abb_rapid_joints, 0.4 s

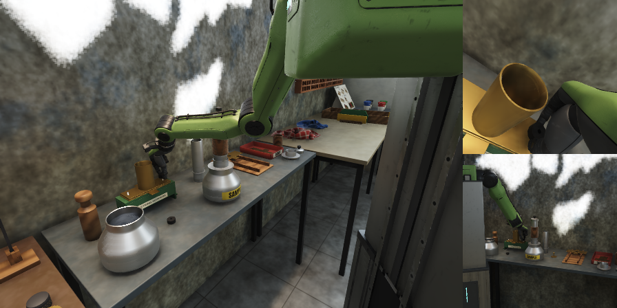R joints 12 30 71 -60 41, 503 -477 107, -9 -9 -99, 73 -69 0, 10, tips 15 29 124, 15 65 125, 6 44 63, -10 43 56. Torso joints 909. Base. Camera 179 321 480, 7 -94 -34, -100 -7 -2
MoveAbsJ [11.8,29.9,71.5,-60.1,40.8], vmax, fine, tool0;
g_MoveTo 10.5;
Set_thumb [15.5,29.2,124.3];
Set_index [15.5,65.2,125.1];
Set_middle [6.1,44.2,63.0];
Set_ring [-10.3,42.6,56.1];
Set_torso [908.9];
Set_base [0.0,0.0,0.0];

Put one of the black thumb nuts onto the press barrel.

MoveAbsJ [11.8,29.8,70.5,-59.7,45.7], vmax, fine, tool0;
g_MoveTo 0.0;
Set_thumb [16.9,41.3,121.2];
Set_index [17.1,53.3,121.9];
Set_middle [6.1,43.7,63.6];
Set_ring [-10.3,42.6,56.0];
